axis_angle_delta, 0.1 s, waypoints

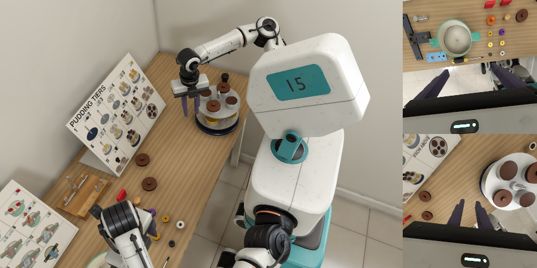R 454 -202 173, -1 0 -100, -77 -64 1, 33. L 346 379 261, 0 0 -100, 0 -100 0, 128. Base. Camera 110 541 1123, 22 -55 -80, -92 -38 1

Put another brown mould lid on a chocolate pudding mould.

right position: 5.3 7.0 -4.3; rotation: 0.31 -0.75 0.58 0.7; gripper: 3.8
left position: 0.0 0.0 0.0; rotation: -0.98 0.22 -0.02 0.1
base: 0.0 0.0 0.0
